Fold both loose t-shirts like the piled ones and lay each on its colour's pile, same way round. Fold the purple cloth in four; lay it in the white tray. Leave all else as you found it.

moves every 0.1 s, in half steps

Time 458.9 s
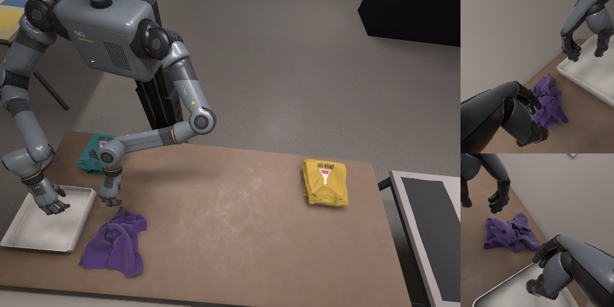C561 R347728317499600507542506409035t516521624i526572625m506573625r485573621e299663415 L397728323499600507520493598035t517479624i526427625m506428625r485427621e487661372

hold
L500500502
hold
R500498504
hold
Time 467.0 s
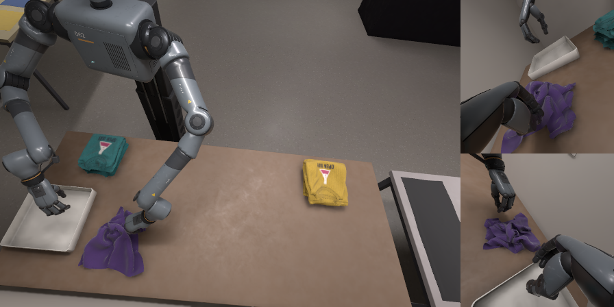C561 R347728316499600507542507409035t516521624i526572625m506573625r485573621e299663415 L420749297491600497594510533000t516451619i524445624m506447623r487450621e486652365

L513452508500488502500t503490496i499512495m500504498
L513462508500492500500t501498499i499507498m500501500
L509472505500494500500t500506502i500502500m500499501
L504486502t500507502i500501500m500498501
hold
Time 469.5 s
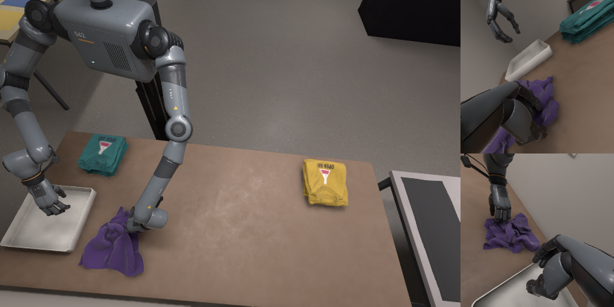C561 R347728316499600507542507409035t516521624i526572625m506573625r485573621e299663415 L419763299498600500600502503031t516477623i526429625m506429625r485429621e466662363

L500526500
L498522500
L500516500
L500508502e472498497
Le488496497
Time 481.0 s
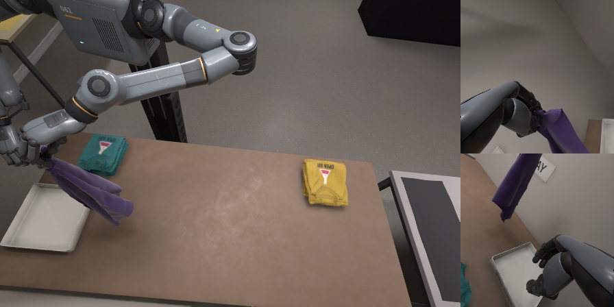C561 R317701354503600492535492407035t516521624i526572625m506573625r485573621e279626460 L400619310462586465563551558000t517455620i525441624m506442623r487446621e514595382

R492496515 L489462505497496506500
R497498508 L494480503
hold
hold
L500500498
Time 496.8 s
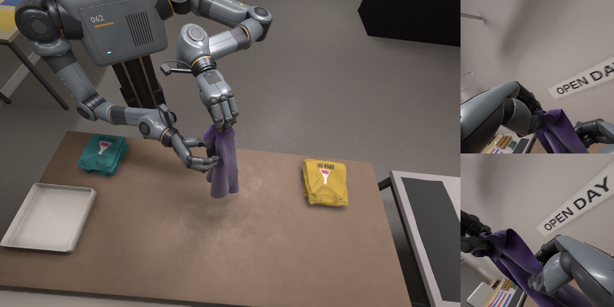C561 R499643330599511506506500400020t517529624i525565624m506565624r486566621e378670393 L503615334526585454458553574000t517455620i525441624m506442623r487446621e533610446

hold
hold
hold
hold
hold
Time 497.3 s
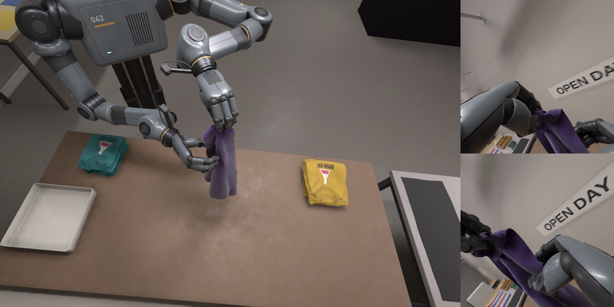C561 R499643330599511506506500400020t517529624i525565624m506565624r486566621e378670393 L503615334526585454458553574000t517455620i525441624m506442623r487446621e533610446

hold
hold
hold
hold
hold
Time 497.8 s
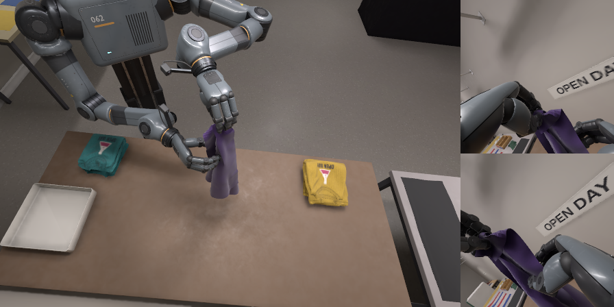C561 R499643330599511506506500400020t517529624i525565624m506565624r486566621e378670393 L503615334526585454458553574000t517455620i525441624m506442623r487446621e533610446

hold
hold
hold
hold
hold
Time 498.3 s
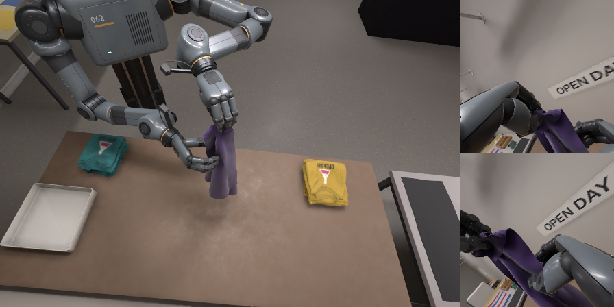C561 R499643330599511506506500400020t517529624i525565624m506565624r486566621e378670393 L503615334526585454458553574000t517455620i525441624m506442623r487446621e533610446

hold
hold
hold
hold
hold
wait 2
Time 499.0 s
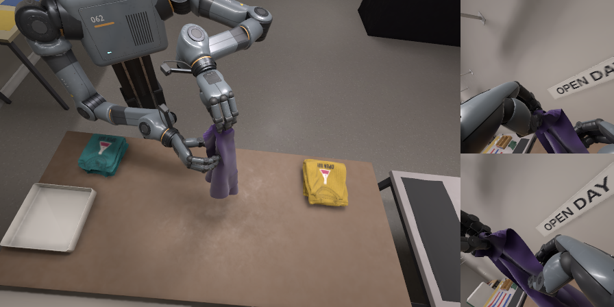C561 R499643330599511506506500400020t517529624i525565624m506565624r486566621e378670393 L503615334526585454458553574000t517455620i525441624m506442623r487446621e533610446

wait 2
Rt500501500i500501500r500499500
R502500500i500499500m500498500r500495500e499498494
Rt500503499m500499500e497498490
R502500500i500499500r500496500
Rr500498500
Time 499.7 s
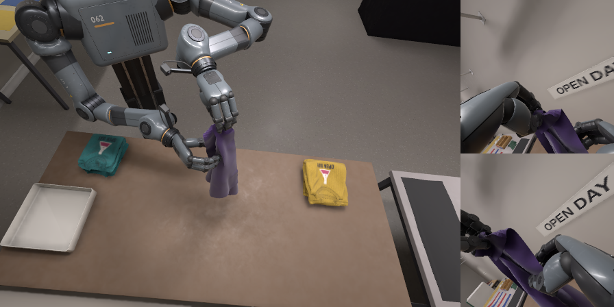C561 R499643330599511506506500400016t517531623i525564624m506564624r486561621e378670392 L503615334526585454458553574000t517455620i525441624m506442623r487446621e533611446

Rt500501500
hold
hold
Rr500499500
hold
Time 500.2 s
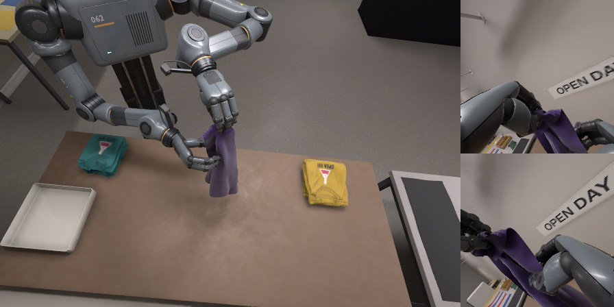C561 R500643330599511506506500400015t517532623i525564624m506564624r486560621e378670392 L503615334526585454458553574000t517455620i525441624m506442623r487446621e533610446

hold
hold
hold
hold
hold
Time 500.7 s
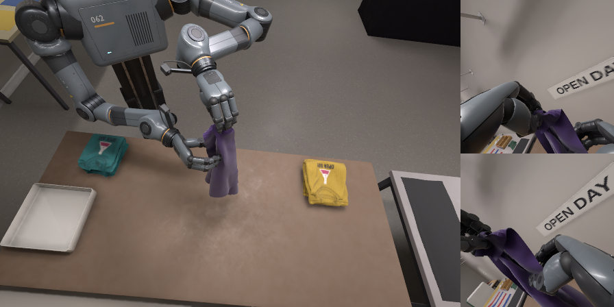C561 R500643330599511506506500400015t517532623i525564624m506564624r486559621e378670392 L503615334526585454458553574000t517455620i525441624m506442623r487446621e533610446

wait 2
Rt500501500i500499500
hold
Rt500502500m500499500
Ri500499500
Rr500499500
Rt500501500i500499500m500499500
Ri500499500r500499500
Rt500501500m500499500r500499500
Rt500501500i500499500m500499500
Rr500499500
Rt500501500i500499500m500499500
Rr500499500
Rt500501500i500499500m500499500
Rt500501500r500499500
Ri500499500m500499500
Rt500501500r500499500
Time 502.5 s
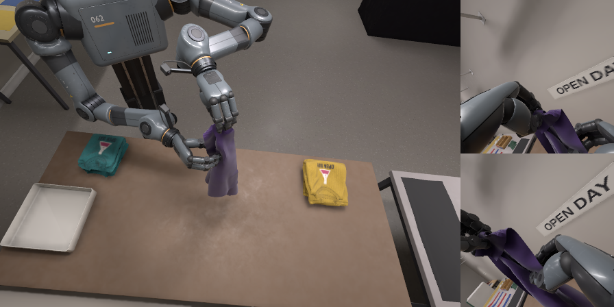C561 R500643330599511506506500400008t517536623i525560624m506561624r487557621e378670392 L503615334526585454458553574000t517455620i525441624m506442623r487446621e533610446

Rt500501500i500499500m500499500
Rr500499500
Rt500502500i500499500m500499500
Rr500499500
Ri500499500m500499500r500499500
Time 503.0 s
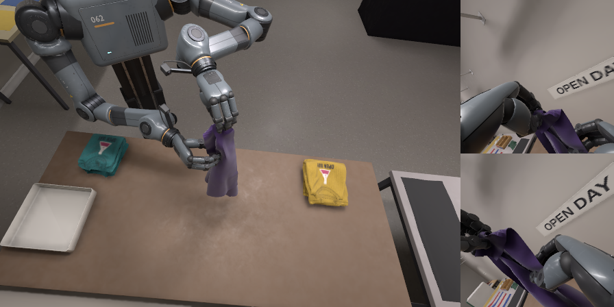C561 R500643330599511506506500400005t517538623i525559624m506560624r487556621e378670392 L503615334526585454458553574000t517455620i525441624m506442623r487446621e533610446

Ri500498500m500499500r500498500
Rt500501500m500499500
Rm500499500
Rt500502500m500499500
Ri500499500m500499500r500499500
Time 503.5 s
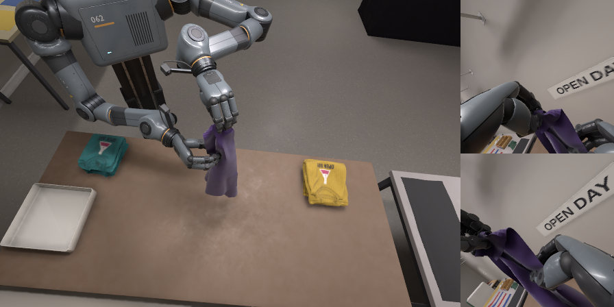C561 R500643330599511506506500400003t517539623i524558624m506558624r487554621e378670392 L503615334526585454458553574000t517455620i525441624m506442623r487446621e533610446

Rt500502499i500498499
Rt500502499m500498499r500498500
Rm500498500
Ri500499500
hold
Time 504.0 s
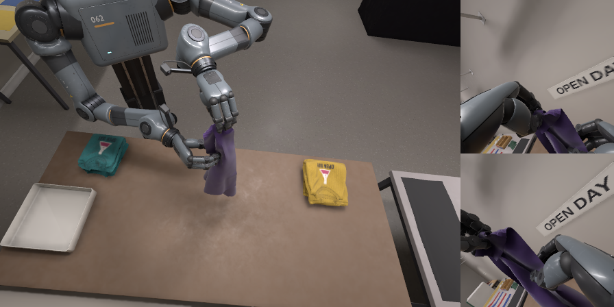C561 R500643330599511506506500400001t517539623i524557624m506557624r487552621e378670392 L503615334526585454458553574000t517455620i525441624m506442623r487446621e533610446

R496500502500500502500e491498489
R492498501500500504500e480496478
R486496500499498508500
R482496502499496512500
R479496504499496512500
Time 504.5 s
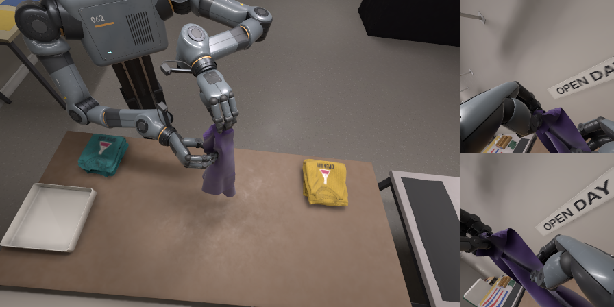C561 R497643330598516507508500400001t517539623i524557624m506556625r487552621e373669386 L503615334526585454458553574000t517455620i525441624m506442623r487446621e533610446

R481496504499498512500
R485498504499498510500
R489498505499498508500
R494498503499498506500
hold
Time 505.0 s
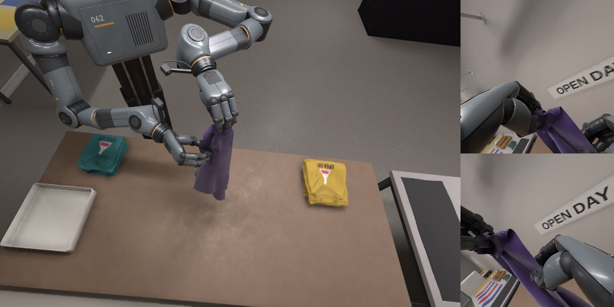C561 R493643331597524509509500400001t517539623i524557624m506556625r487552621e368667381 L503615334526585454458553574000t517455620i525441624m506442623r487446621e533610446

R498500500
hold
hold
hold
hold
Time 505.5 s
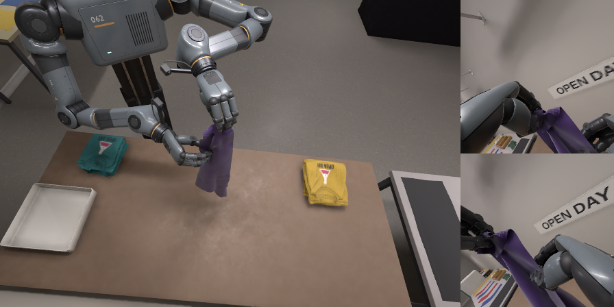C561 R493643331596525509510500400001t517539623i524557624m506556625r487552621e368667381 L503615334526585454458553574000t517455620i525441624m506442623r487446621e533610446

hold
hold
hold
hold
hold
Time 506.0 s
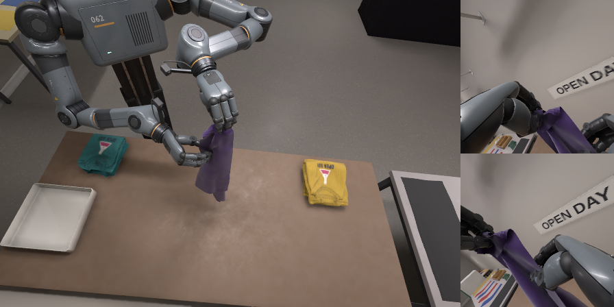C561 R493643331596525509510500400001t517539623i524557624m506556625r487552621e368667381 L503615334526585454458553574000t517455620i525441624m506442623r487446621e533610446

hold
hold
hold
hold
hold
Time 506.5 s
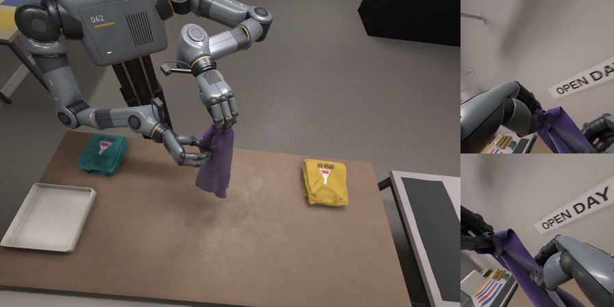C561 R493643331596525509510500400001t517539623i524557624m506556625r487552621e368667381 L503615334526585454458553574000t517455620i525441624m506442623r487446621e533610446

hold
hold
hold
hold
hold
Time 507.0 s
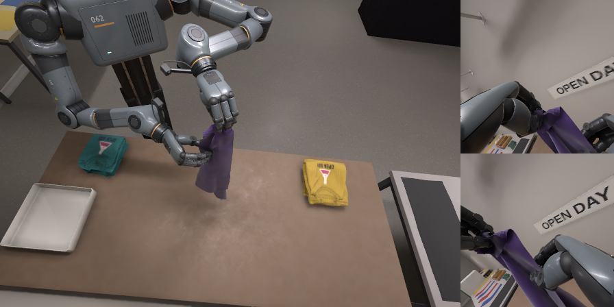C561 R493643331596525509510500400001t517539623i524557624m506556625r487552621e368667381 L503615334526585454458553574000t517455620i525441624m506442623r487446621e533610446

hold
hold
hold
hold
hold
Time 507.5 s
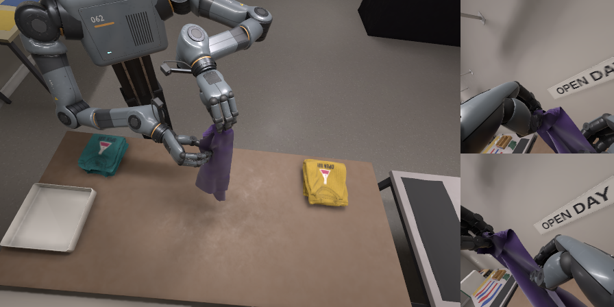C561 R493643331596525509510500400001t517539623i524557624m506556625r487552621e368667381 L503615334526585454458553574000t517455620i525441624m506442623r487446621e533610446

hold
hold
hold
hold
hold
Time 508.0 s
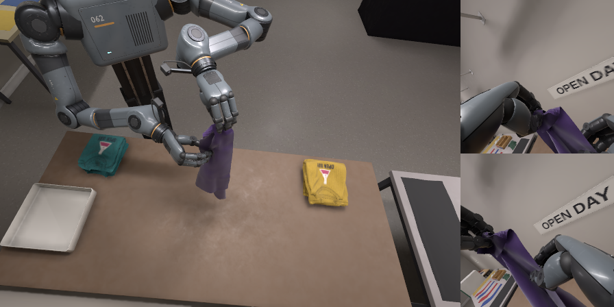C561 R493643331596525509510500400001t517539623i524557624m506556625r487552621e368667381 L503615334526585454458553574000t517455620i525441624m506442623r487446621e533610446

hold
hold
hold
hold
hold
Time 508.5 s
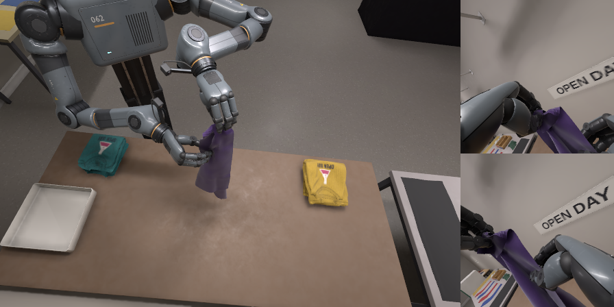C561 R493643331596525509510500400001t517539623i524557624m506556625r487552621e368667381 L503615334526585454458553574000t517455620i525441624m506442623r487446621e533610446

hold
hold
hold
hold
hold
hold
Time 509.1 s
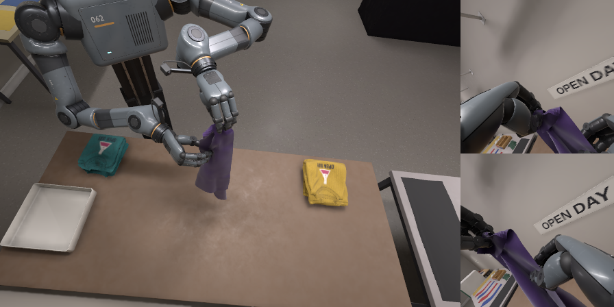C561 R493643331596525509510500400001t517539623i524557624m506556625r487552621e368667381 L503615334526585454458553574000t517455620i525441624m506442623r487446621e533610446

hold
hold
hold
hold
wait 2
R500502500
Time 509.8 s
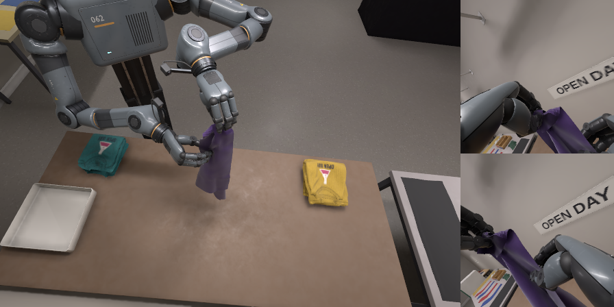C561 R493643331596525509510500400001t517539623i524557624m506556625r487552621e368667381 L503615334526585454458553574000t517455620i525441624m506442623r487446621e533610446

R498506500
R494512499
R490520499500500502500
R488526499500500504500
R488528499
